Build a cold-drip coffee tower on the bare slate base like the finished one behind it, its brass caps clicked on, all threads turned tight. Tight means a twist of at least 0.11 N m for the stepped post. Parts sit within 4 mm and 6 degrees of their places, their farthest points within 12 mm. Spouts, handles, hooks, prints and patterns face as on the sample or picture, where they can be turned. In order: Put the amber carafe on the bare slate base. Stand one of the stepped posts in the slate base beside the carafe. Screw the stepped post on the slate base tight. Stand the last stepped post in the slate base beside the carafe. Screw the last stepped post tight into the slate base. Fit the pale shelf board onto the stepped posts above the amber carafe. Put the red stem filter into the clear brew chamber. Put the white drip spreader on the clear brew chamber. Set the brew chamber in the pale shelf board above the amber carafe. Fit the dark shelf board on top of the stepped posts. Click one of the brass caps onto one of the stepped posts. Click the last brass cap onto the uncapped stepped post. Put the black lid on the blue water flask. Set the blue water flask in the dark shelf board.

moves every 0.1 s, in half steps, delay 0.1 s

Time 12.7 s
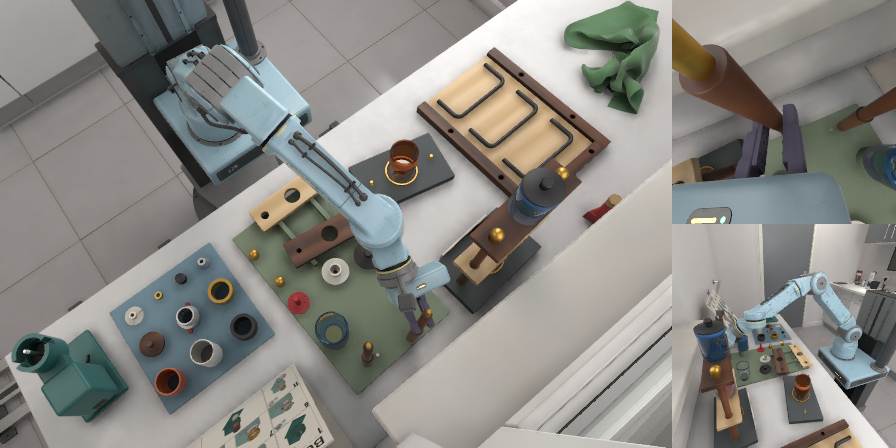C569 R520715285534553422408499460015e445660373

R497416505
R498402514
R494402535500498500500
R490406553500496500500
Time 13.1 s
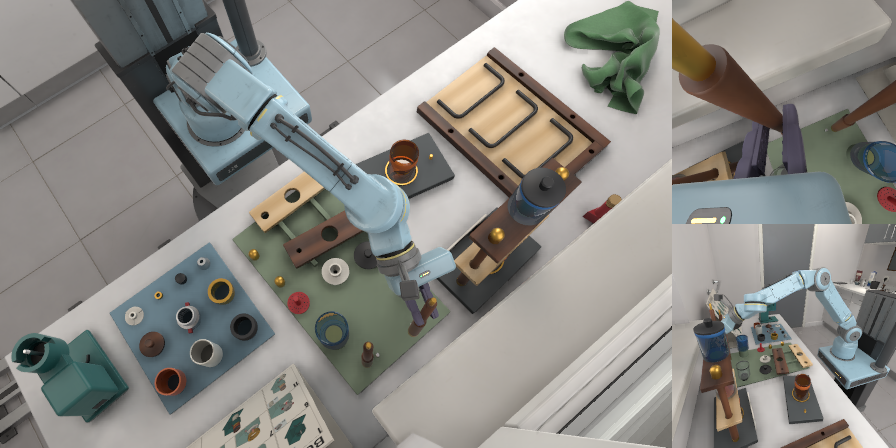C569 R520696288534554423409499459015e440654378

R487410565500494500500
R487416569
R489426574500496500500
R493430583500494500500
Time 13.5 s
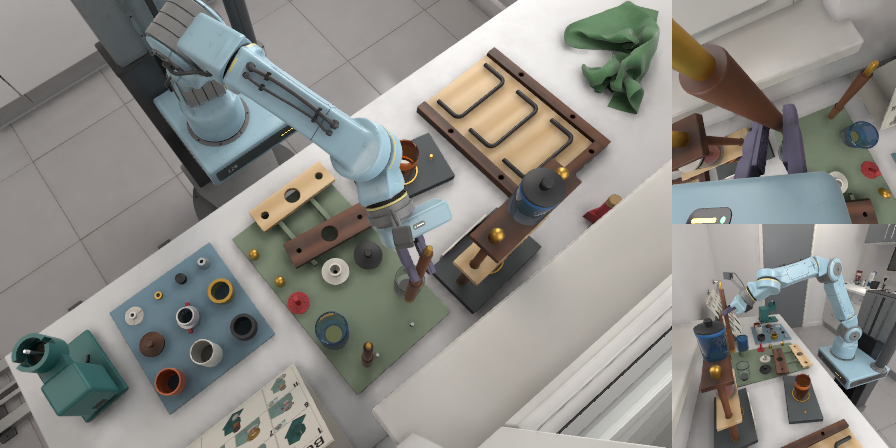C569 R517679301536553424410499457015e434647386

R495442589500494500500
R500454593500496500500
R506468598500496500500
R510478605500494500500
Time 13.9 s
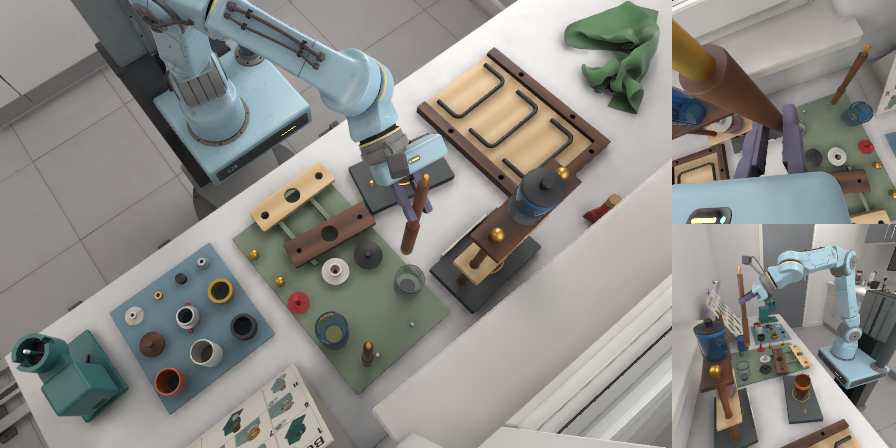C569 R516668321540553425412499453015e428639400

R514488609500494500500
R516496605500496500500
R518500606502496501500
R517500608503494499500
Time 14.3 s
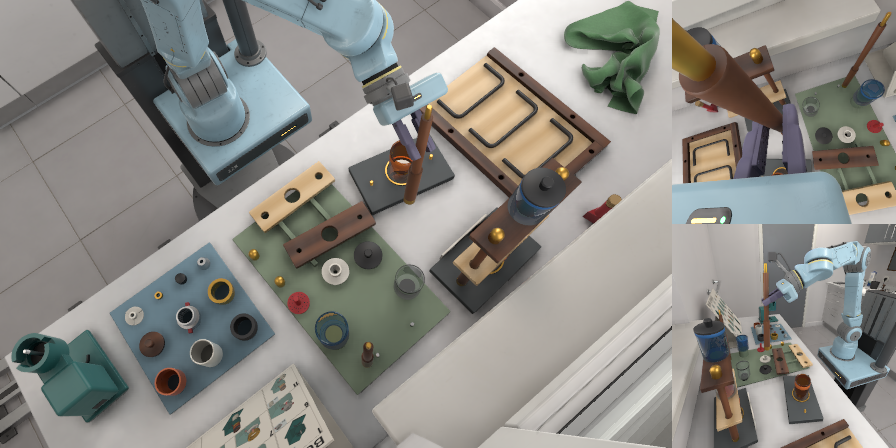C569 R519666344542553427414499449015e424634414

R517502608500494500500
R517502608500496500500
R519506607500496500500
R519516603500494500500
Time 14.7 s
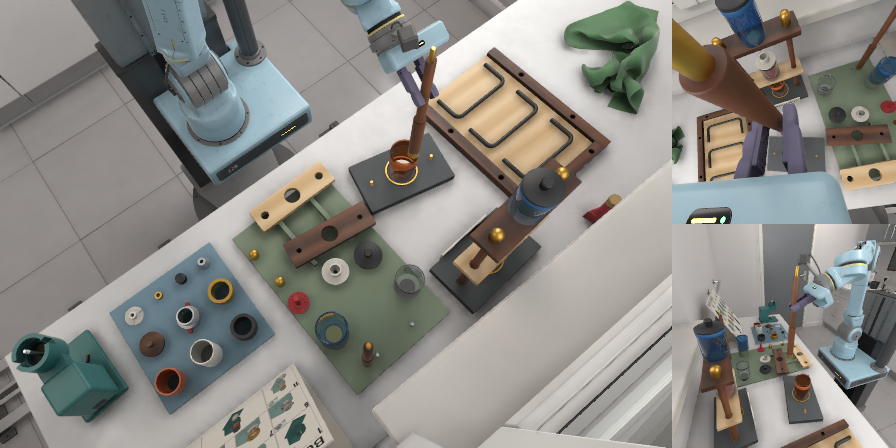C569 R523666368545553429416500446015e421632423

R524538594500492500500
R528560580500492500500
R531582555500494500500e532508475
R532594535500494500500
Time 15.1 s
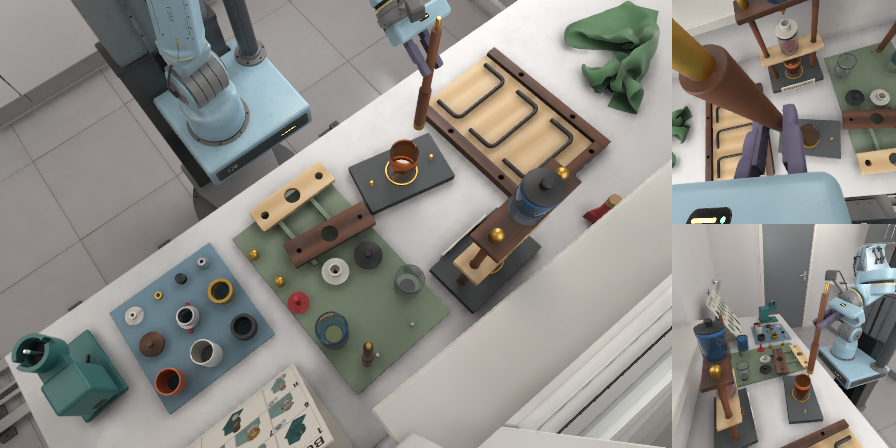C569 R528676387549553431419500442015e423632426

R528602516502494501500
R528602507
R525596503500496500500
R521584501500494500500
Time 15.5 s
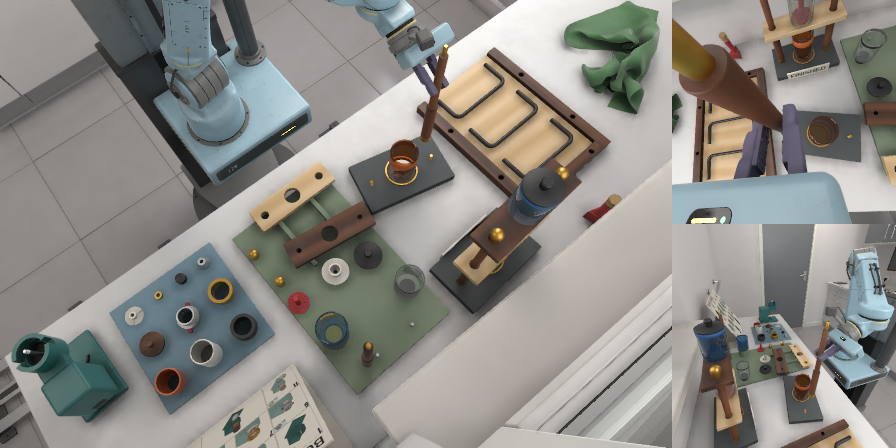C569 R534698390551553433420499439015e434636418

R510548503
hold
hold
hold
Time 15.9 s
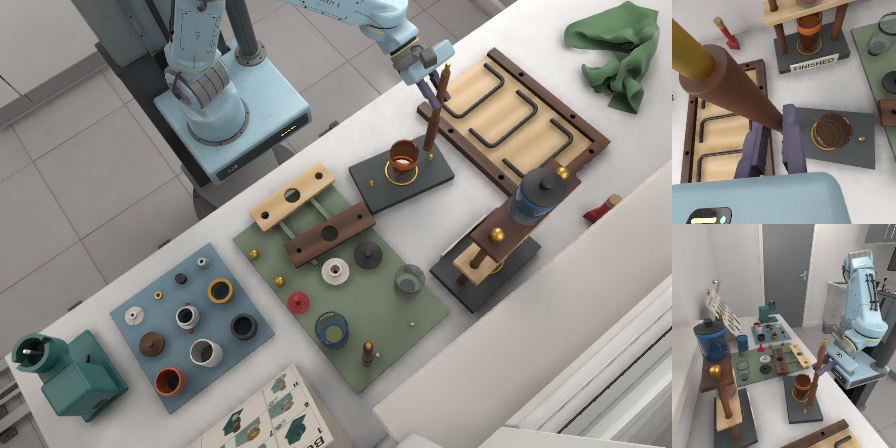C569 R536706390553553434422499438015e440638414

R511510487
R518518477
R513520482501500503500
R504514495
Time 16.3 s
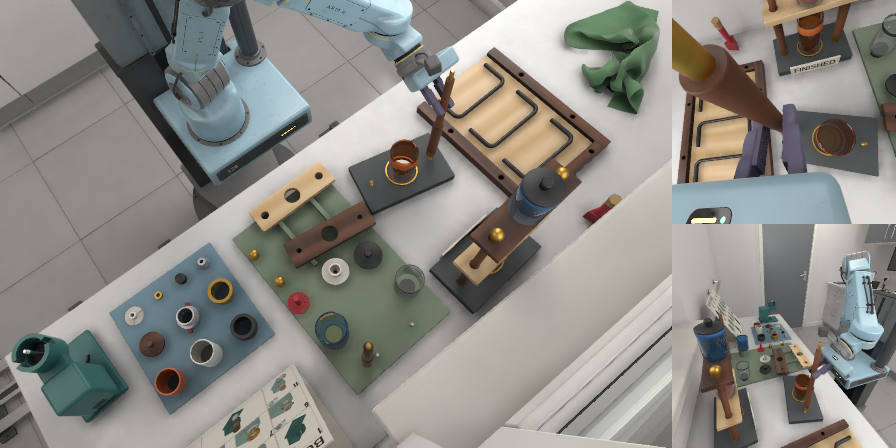C569 R539709387552554434422499438015e443640412

R499512502
R500512500
R500512500
R500512500
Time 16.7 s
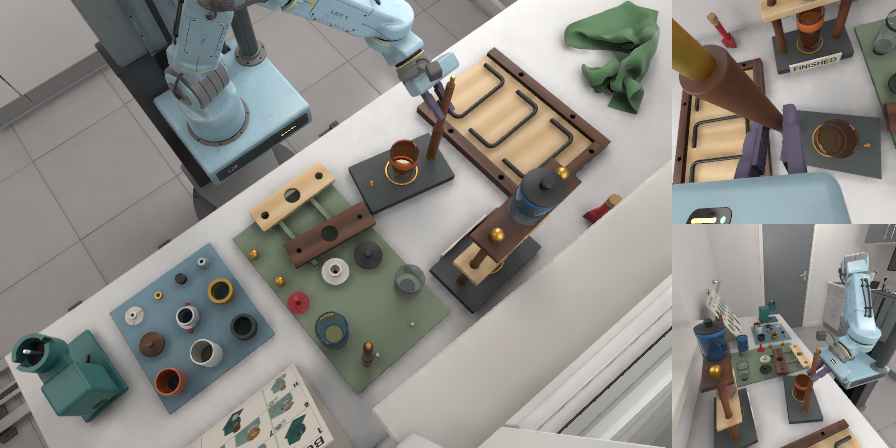C569 R539712387552554434422499438015e444641411

R500508500
hold
hold
R500502500500500500513
hold
